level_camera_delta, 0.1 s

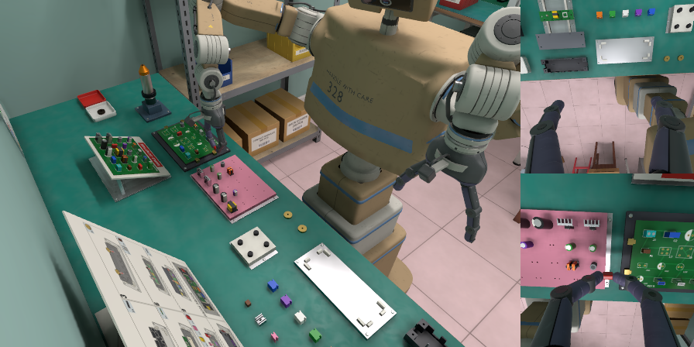R -134 711 886, 0 100 -1, -60 1 80, 12, tips 0 -14 146, 0 15 146. L 309 496 443, 0 100 0, -59 0 81, 126, tips 0 75 146, 0 -74 147. Base. Camera 787, 0 68 73, 100 0 0

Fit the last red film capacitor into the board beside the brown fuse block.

R470503539501500500488t500508497i500487495 L500500500500500500500 B500500500
